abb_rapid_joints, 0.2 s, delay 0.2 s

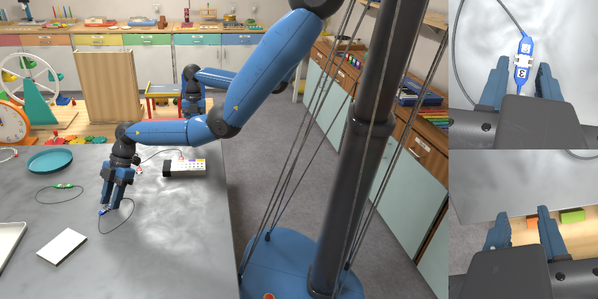R joints -7 13 84 14 -101 -103, 495 -112 61, -9 22 -97, 93 38 0, 34. L joints 1 24 55 -30 -73 82, 597 334 18, 13 49 -86, 97 -25 0, 34. Torso joints 755. Base. Camera 48 919 681, 25 -80 -54, -95 -30 1
T_ROB_R: MoveAbsJ [-7.1,13.3,83.9,13.7,-100.7,-102.8], vmax, fine, tool0;
T_ROB_R: g_MoveTo 34.1;
T_ROB_L: MoveAbsJ [1.2,24.3,55.4,-30.4,-73.2,81.6], vmax, fine, tool0;
T_ROB_L: g_MoveTo 34.3;
Set_torso [755.3];
Set_base [0.0,0.0,0.0];

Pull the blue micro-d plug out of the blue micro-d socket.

T_ROB_L: MoveAbsJ [1.2,24.3,55.3,-30.4,-73.1,81.6], vmax, fine, tool0;
T_ROB_L: g_MoveTo 0.3;
Set_base [0.1,0.0,0.0];
